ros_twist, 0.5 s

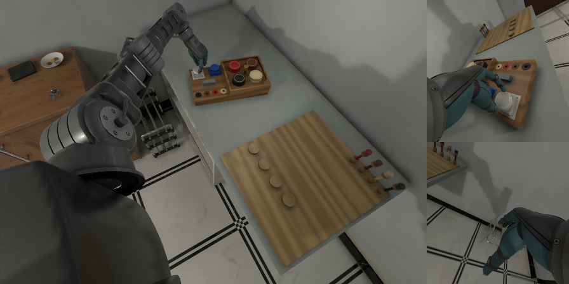R 368 -465 928, 0 0 -100, 100 0 0, 96, tips 15 -12 123, 21 106 124, 4 106 125, -13 107 122. L 334 763 844, 0 0 -100, -65 76 0, 9, tips -4 -30 124, 34 -63 125, 7 -44 69, -10 -42 62. Base. Head 72 64. Camera 179 59 1500, 14 42 -90, 95 -31 0

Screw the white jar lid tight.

right_twist: {linear: {x: 0.000, y: 0.000, z: 0.000}, angular: {x: 0.00, y: 0.00, z: 0.00}}
right_gripper: {position: 0.096}
right_thumb: {thumb_x: 0.000, thumb_y: 0.000, thumb_z: 0.000}
right_index: {index_x: 0.000, index_y: 0.000, index_z: 0.000}
right_middle: {middle_x: 0.000, middle_y: 0.000, middle_z: 0.000}
right_ring: {ring_x: 0.000, ring_y: 0.000, ring_z: 0.000}
left_twist: {linear: {x: 0.000, y: 0.000, z: 0.000}, angular: {x: 0.00, y: 0.00, z: 0.00}}
left_gripper: {position: 0.031}
left_thumb: {thumb_x: 0.048, thumb_y: 0.018, thumb_z: 0.001}
left_index: {index_x: -0.043, index_y: -0.017, index_z: -0.001}
left_middle: {middle_x: 0.000, middle_y: 0.000, middle_z: 0.000}
left_ring: {ring_x: 0.000, ring_y: 0.000, ring_z: 0.000}
cmd_vel: {linear: {x: 0.000, y: 0.000}, angular: {z: 0.000}}
head: {pan: 0.00, tilt: 0.00}
